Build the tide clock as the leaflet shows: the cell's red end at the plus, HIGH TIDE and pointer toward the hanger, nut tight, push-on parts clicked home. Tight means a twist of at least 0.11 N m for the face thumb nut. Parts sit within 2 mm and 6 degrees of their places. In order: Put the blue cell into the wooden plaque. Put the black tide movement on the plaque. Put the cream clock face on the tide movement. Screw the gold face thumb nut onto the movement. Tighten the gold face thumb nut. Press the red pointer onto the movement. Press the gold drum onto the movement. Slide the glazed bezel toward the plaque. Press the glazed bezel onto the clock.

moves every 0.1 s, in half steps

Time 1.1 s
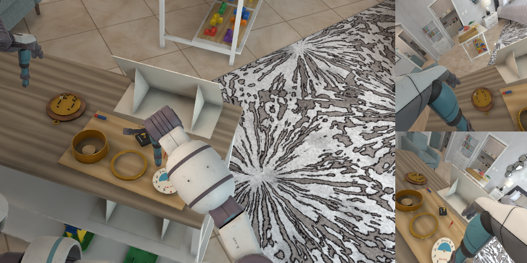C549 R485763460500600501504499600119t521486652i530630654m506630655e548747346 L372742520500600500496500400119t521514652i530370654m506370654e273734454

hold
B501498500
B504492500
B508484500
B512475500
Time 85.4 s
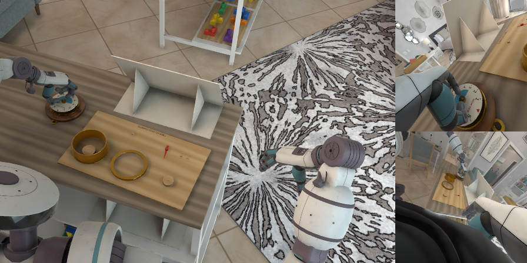C549 R580765430499600501426499568119t521486652i530630654m506630654e572790346 L380811550505600502423505436010t524463633i526420635m509445593e296708452

L496498499502466501500e514466486
L496500499502466501500e506482491
L499500497502466501500e506484491
L501500498500466500500e507486494
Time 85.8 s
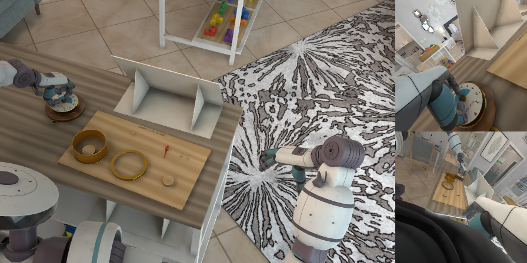C549 R580765430499600501426499568119t521486652i530630654m506630654e572790346 L379811550504600503438505422010t524463633i526420635m509445593e298703450

L502498501500466500500e510486496
L500498500500466500500e514484497
L500500500501464503500e518484499
L501500498502464501500e517488500
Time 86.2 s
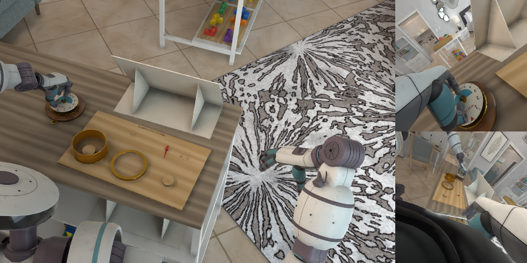C549 R580765430499600501426499568119t521486652i530630654m506630654e572790346 L379811550502600504461505408010t524463633i526420635m509445593e300701450

L501500498502464501500e509498504
L500500500500464500500e497512507
L500500500499446502500e491532518
L499502497499422502500e517528528
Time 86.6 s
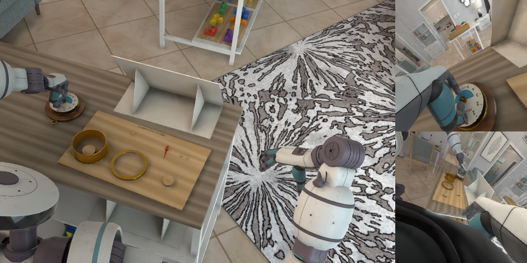C549 R580765430499600501426499568119t521486652i530630654m506630654e572790346 L379811549501600504493504400010t524463633i526420635m509445593e300703451

L501502498499402502500
L505498498501390503500e610484538
L506500496501384503500e632484540
L507502494500386504500e609524550
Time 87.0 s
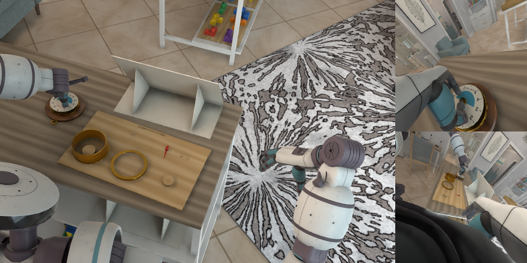C549 R580765430499600501426499568119t521486652i530630654m506630654e572790346 L379811549499600505564504423010t524463633i526420635m509445593e316703458

L506504496499394504500e563582564
L504508495497408503500e530610564
L501508498495426502500t500499500i500501500e526594549
L501504496497458503500t500496500i500505500e524550527
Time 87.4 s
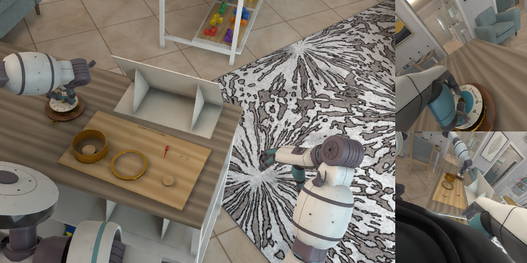C549 R580765431500600500426499568119t521486652i530630654m506630654e572790346 L379811548497600502596504472010t524463633i526421635m509445593e324720469

L503502497497484503500t501500500
Lt500501500i500505500
Lt500502500i501505500
L500502500i501505500
